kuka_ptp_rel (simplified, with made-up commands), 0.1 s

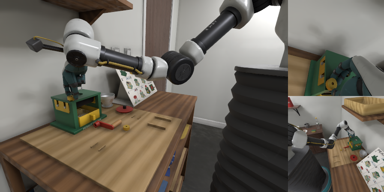R joints 36 19 68 -21 -93 70, 524 -494 152, 0 -1 -100, 11 -99 1, 12, tips 9 35 122, 24 65 126, 6 60 123, -10 43 56, -22 41 51. Torso joints 448. Base. Camera 572 45 303, -53 -79 -29, -83 55 2

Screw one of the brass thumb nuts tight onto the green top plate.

PTP_REL {A1 0.92, A2 -0.36, A3 -1.56, A4 -0.90, A5 -0.77, A6 2.09}
GRIP(0.0)
SET_thumb({thumb_x 0.1, thumb_y 1.1, thumb_z 0.0})
SET_index({index_x -1.0, index_y -0.9, index_z 0.0})
SET_middle({middle_x 0.0, middle_y -1.0, middle_z 0.0})
